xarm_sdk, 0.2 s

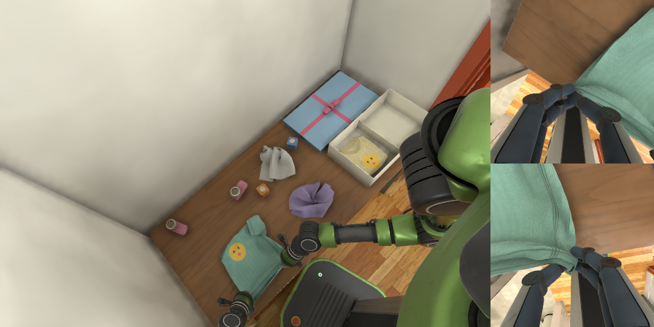R 271 -55 72, 0 0 -100, -36 -93 0, 0, tips 0 -5 146, 12 6 148, -12 4 147. L 329 167 72, 0 0 -100, 29 -96 0, 0, tips 0 1 145, 12 -4 146, -12 -1 146. Base. Camera 185 80 1257, 35 -29 -89, -83 -54 -15
right.set_servo_cartesian([270.6, -55.0, 71.9, -180.0, -0.1, -21.1])
right.set_gripper_position(0)
right.move_thumb(0.0, -4.8, 146.0)
right.move_index(11.5, 5.8, 147.5)
right.move_middle(-11.5, 4.2, 147.3)
left.set_servo_cartesian([329.1, 167.3, 72.0, -179.7, 0.2, 17.0])
left.set_gripper_position(0)
left.move_thumb(0.0, 1.5, 144.5)
left.move_index(11.5, -4.3, 146.0)
left.move_middle(-11.5, -0.9, 145.5)
base.move(0.0, 0.0, 0.0)

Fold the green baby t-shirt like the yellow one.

right.set_servo_cartesian([244.4, -48.5, 48.7, -179.8, 0.1, -21.1])
right.move_thumb(0.0, 20.6, 130.7)
right.move_index(11.5, -15.3, 136.7)
right.move_middle(-11.5, -15.9, 136.9)
left.set_servo_cartesian([303.3, 174.7, 48.8, -179.6, 0.2, 17.0])
left.move_thumb(0.0, -19.7, 131.1)
left.move_index(11.5, 12.2, 137.3)
left.move_middle(-11.5, 14.3, 137.3)
base.move(0.0, 0.2, 0.0)
